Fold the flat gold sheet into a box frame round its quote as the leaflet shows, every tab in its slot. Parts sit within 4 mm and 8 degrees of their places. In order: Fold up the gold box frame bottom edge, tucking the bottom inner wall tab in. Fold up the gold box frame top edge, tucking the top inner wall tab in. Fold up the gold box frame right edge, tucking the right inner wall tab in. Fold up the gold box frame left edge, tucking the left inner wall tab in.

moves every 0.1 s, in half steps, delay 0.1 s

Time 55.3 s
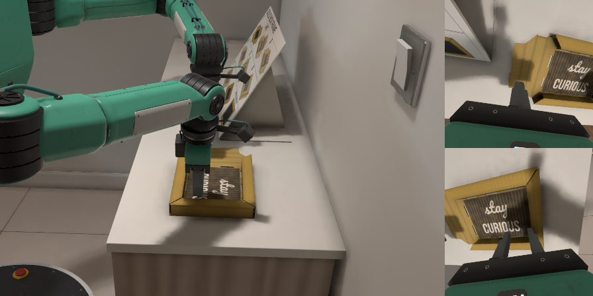C529 R490643459500598520499520402038e431575377 L492643513500600493497493400000e463575604

R499500499501500499500
L497498500
hold
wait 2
R496500501
R494498500
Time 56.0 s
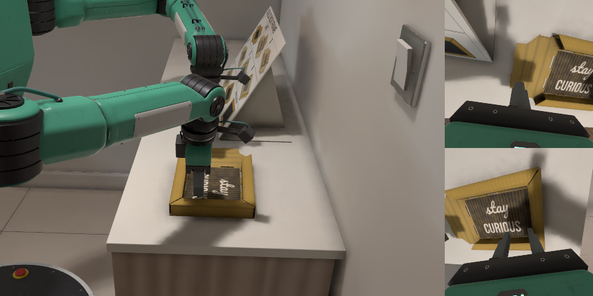C529 R490644459500598521499521402038e431575377 L492643513500600493497493400000e463575604

hold
hold
hold
R497518500500500500462 L497518497500500500540
R497534500500502500500 L496536499500500500540
R497540500 L497540500500500500540
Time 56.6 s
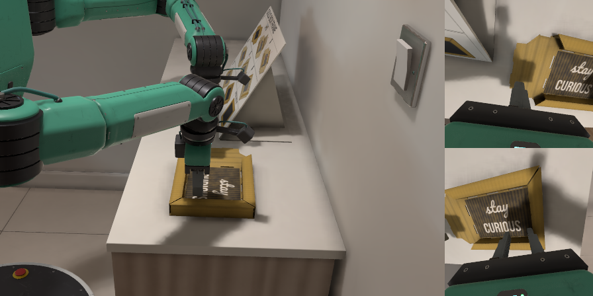C529 R490646460500598521499521402017e431577377 L492645513499600493497493400014e463577603

R497532500 L497528500500500500530
R496528499 L497518500
R497522497 L497514500
R497520497 L499512499
R497524497 L499512499
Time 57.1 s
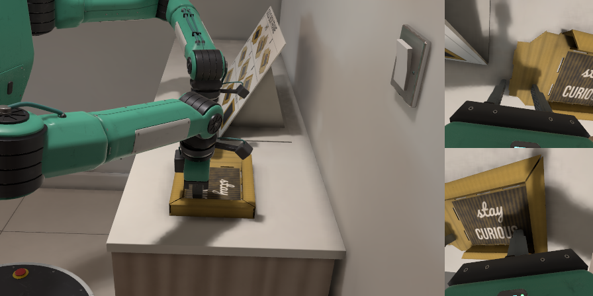C529 R489652460501598521499521402000e431580378 L491651513500600494497494400055e464579603

R497526497
hold
L499512499
hold
hold
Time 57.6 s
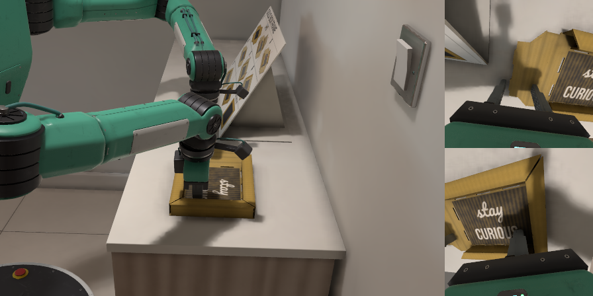C529 R489652460501598521499521402000e431581378 L491651513500600495497495400055e464579602

R497526500 L497506491
R496526501 L497500486
L496498482497500500500
L497496483500500500500
L497494489503500500500
L497488489
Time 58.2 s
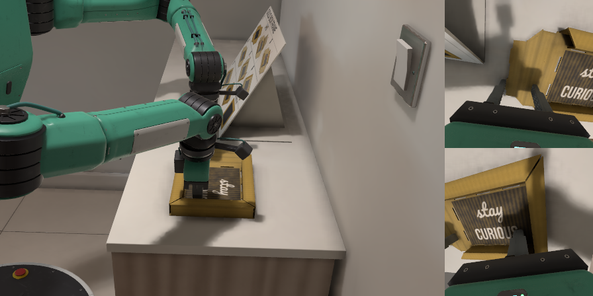C529 R489652460501598521499521402000e431581378 L491651511500600496497496400056e466579600

L497484486503500500500
L499480484503500500500
L497482480503500500500e514490480
L496484476503500500500e516490479
L497486472e516492479
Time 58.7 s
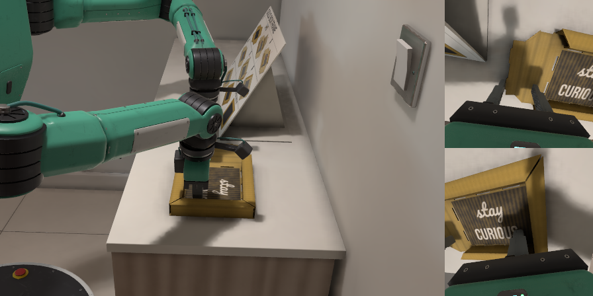C529 R489652460501598520499520402000e431580378 L491648510500600502498502400057e469577596

L497490472
L497496477
L497498486
L498502510494500500500
L500506534490500501500
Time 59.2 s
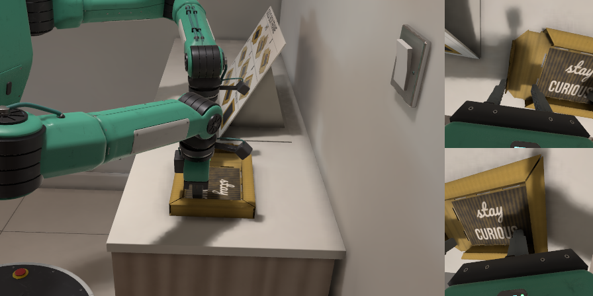C529 R489652460501598521499521402000e431581378 L491645505500600502497502400055e470576595

L501518538487500501500
L501526527487500501500
L500522511492500500500
L500508503
hold
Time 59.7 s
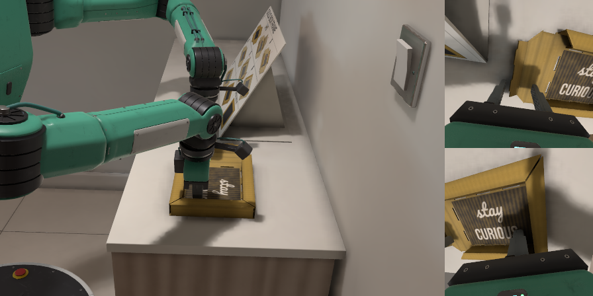C529 R489652460501598521499521402000e431581378 L491650512500600493497493400055e464578603

hold
hold
hold
L501500499
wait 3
L499504482508500500500
